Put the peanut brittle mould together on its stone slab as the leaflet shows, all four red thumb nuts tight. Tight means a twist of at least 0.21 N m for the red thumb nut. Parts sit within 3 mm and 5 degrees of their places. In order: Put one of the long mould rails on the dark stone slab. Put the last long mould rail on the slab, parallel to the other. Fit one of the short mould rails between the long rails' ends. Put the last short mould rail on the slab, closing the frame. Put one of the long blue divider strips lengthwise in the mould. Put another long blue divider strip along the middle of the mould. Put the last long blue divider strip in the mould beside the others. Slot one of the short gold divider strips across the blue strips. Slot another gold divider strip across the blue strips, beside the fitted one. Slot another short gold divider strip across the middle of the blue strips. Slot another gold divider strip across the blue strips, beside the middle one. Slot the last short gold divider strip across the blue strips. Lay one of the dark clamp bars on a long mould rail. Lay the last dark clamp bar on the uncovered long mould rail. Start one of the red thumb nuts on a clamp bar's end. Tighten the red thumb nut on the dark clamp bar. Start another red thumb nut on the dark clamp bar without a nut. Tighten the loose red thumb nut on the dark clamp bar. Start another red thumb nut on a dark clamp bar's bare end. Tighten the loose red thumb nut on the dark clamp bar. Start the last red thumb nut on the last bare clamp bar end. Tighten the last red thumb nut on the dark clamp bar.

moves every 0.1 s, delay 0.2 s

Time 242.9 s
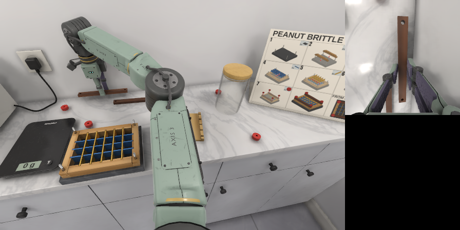C543 R424594395497599514483485598020e495557333 E509543

R517474454498500500500e534490498
R519485449497500500500
R520493447496499499500
R520497446496499499500e536492492
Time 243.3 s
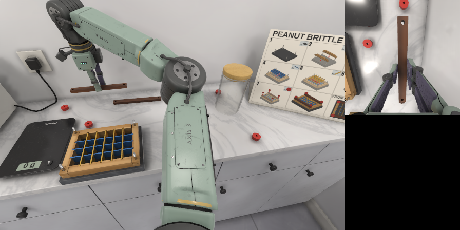C543 R431583377497599513482487598020e509552331 E509543

R520499445496500499500e535485488
R520500445496500499500
R519502447
R517505453497500500500
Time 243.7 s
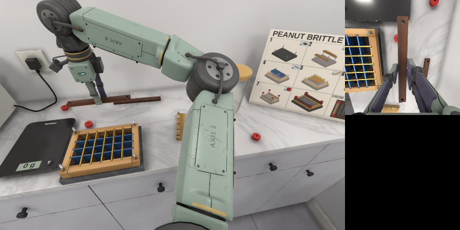C543 R439582354498600510482490598020e524547327 E509543

R511511471
R505516488
R501513497
hold
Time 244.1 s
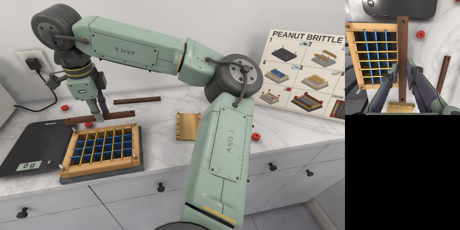C543 R444586340498600508482492598020e532548325 E509543

R500500499
hold
hold
R500502500501500500500
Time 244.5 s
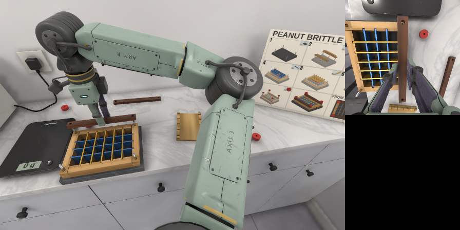C543 R444587340498600507482493598020e532549325 E509543

R499504500503500500500
R499505500
R500506500
R501507500
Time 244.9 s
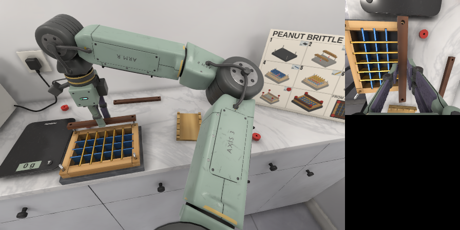C543 R444588340498600510482490598020e532549325 E509543

R500508500
R500509500
R500509500
R500509500
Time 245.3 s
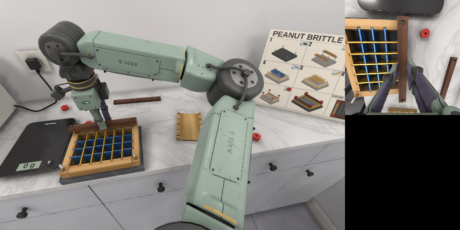C543 R444592340498600510482490598020e533550325 E509543

R500508500
R500505500
R500502500
hold
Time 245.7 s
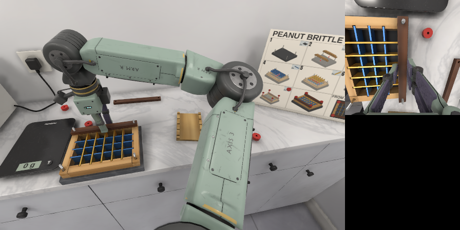C543 R444595340498599510482490598020e533552326 E509543

hold
R500501500500500500514
R500501500500500500513
hold
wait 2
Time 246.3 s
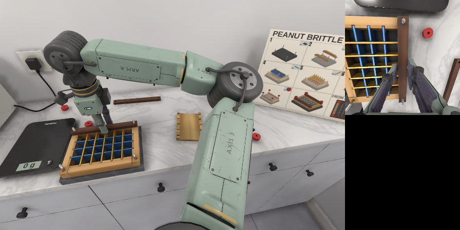C543 R444595340498599510482490598029e533552326 E509543

hold
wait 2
R500492501
R501485504
R506483518
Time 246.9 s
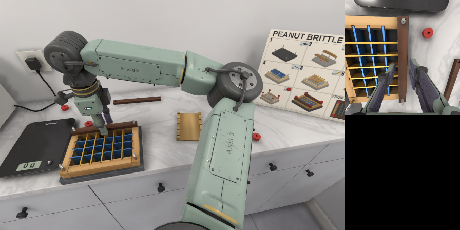C543 R444595340498599510482490598033e533551326 E509543

R511486534499500500500
R515493547497501500500
R516498553497502499500
R517500556497502499500
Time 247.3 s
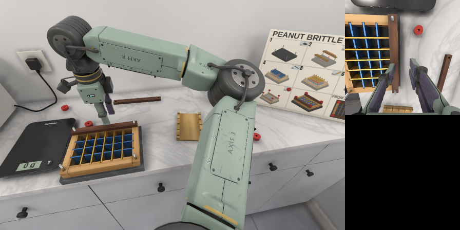C543 R447588350498600508482491598033e533551325 E509543

R517501556497502499500
R517502554498502499500
R517504554498501499500
R515515548498501499500
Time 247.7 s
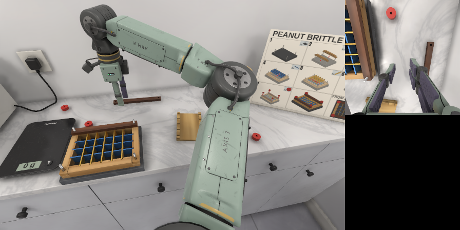C543 R454588374499600503485497599033e528553328 E509543

R512526539
R506527523
R502522510501500500500
R500513503
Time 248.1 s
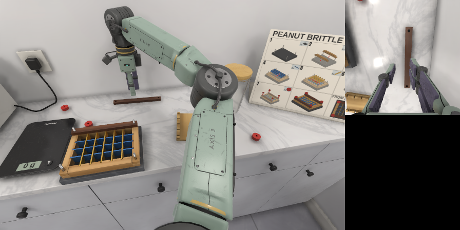C543 R460596392500600499486501599033e522557331 E509543

hold
hold
hold
R500508499
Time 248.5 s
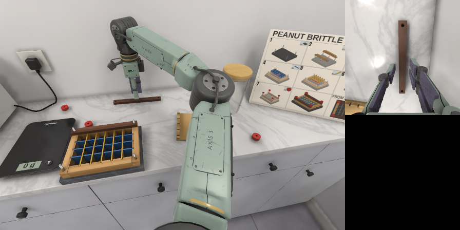C543 R461600393500600500486500599033e523559331 E509543

R500515499
R500518500
R500515501
R500509500
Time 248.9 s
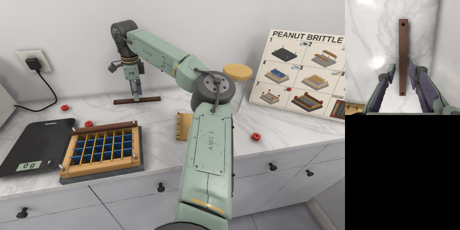C543 R461604393500600500486500599033e524561331 E509543

hold
hold
R500500500500500500467
hold
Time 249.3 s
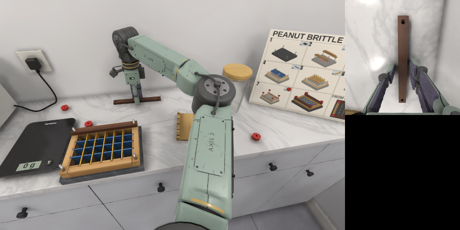C543 R461607393500600500486500599033e525563332 E509543

hold
hold
hold
hold
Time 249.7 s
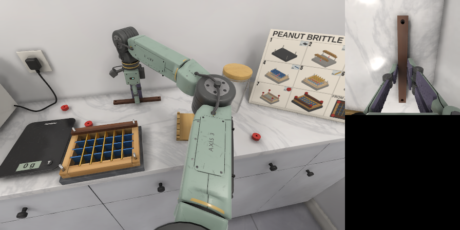C543 R461607393500600500486500599020e525563332 E509543

hold
hold
R500489499
R500477497
R499462489
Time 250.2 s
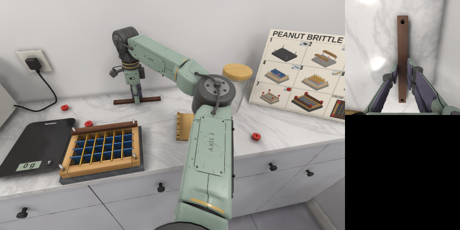C543 R461607393500600500486500599019e524562331 E509543

R497454479e502479494
R495455464e509481492
R494465452
R493478443500499500500
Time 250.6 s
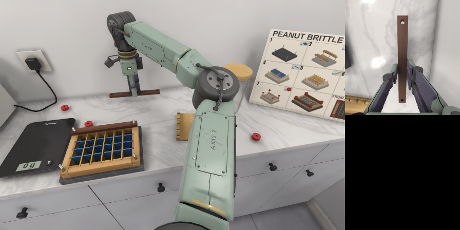C543 R460591387500600501486499599019e526554329 E509543

R493489439499499500500
R493495436498499500500
R492498436498499500500
R492500436
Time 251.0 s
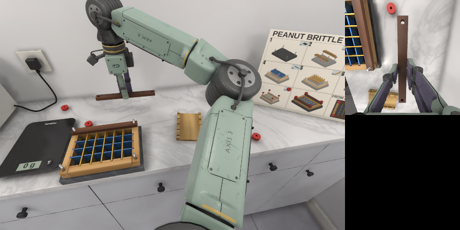C543 R457582362500600502485498599019e535550324 E509543

R492501435499499500500
R492501435498498500500
R492501435
R492501438
